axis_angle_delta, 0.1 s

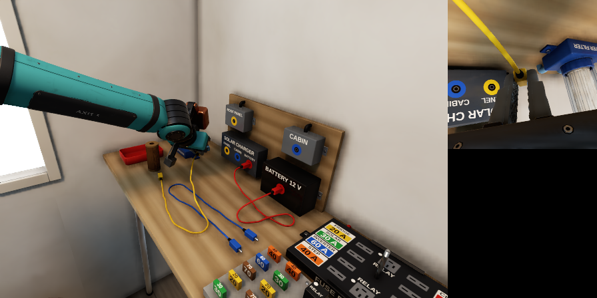R 575 339 77, 40 60 -70, -83 56 1, 13. Camera 441 -390 436, 26 86 -43, 96 -27 3

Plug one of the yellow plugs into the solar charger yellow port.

position: 2.2 0.7 -0.3; rotation: -0.03 -0.03 -1.00 11.5; gripper: 0.0
